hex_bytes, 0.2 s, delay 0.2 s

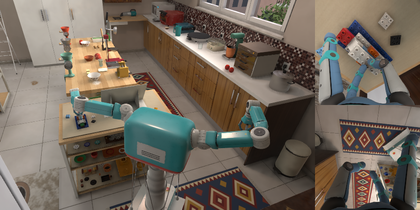R 658 967 1146, 0 100 1, -94 0 33, 18, tips 0 -15 123, 95 0 110, 0 16 123, -96 0 108. L -627 1106 1458, 2 100 0, 91 -2 41, 8, tips 0 9 123, 87 0 116, 0 -12 123, -86 0 117. Base. Camera 1202, 2 56 83, 100 -4 0

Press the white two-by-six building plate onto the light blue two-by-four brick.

800800800800800800D94800800800800800800800800800800800800802801827800800800FFF800800800800800800800800800800800800800800800
